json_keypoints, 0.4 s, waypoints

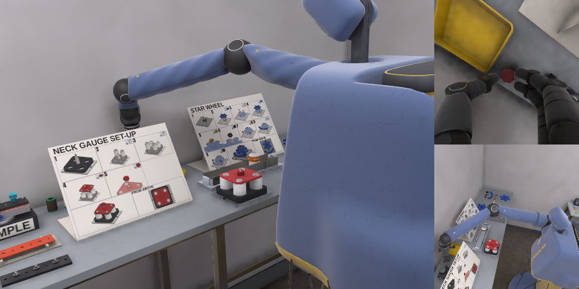R 961 145 47, 9 -8 -99, -49 87 -11, 32, tips 0 -27 176, 15 27 178, -15 27 177. Base. Camera -525 840 629, 77 -57 -29, -61 -79 -6
{"arm": {"points": [949.6, 154.2, 165.8, 973.6, 122.7, 49.6, 948.4, 167.5, 43.8], "thumb": [0.0, -27.4, 176.1], "index": [15.2, 26.8, 177.6], "middle": [-15.2, 26.9, 177.5]}, "base": [0.0, 0.0, 0.000]}

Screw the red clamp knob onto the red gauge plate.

{"arm": {"points": [949.7, 154.2, 160.2, 974.8, 121.5, 44.2, 948.1, 169.0, 38.0], "thumb": [0.0, -28.9, 176.4], "index": [15.2, 27.8, 177.9], "middle": [-15.2, 28.5, 178.0]}, "base": [0.1, 0.1, 0.000]}
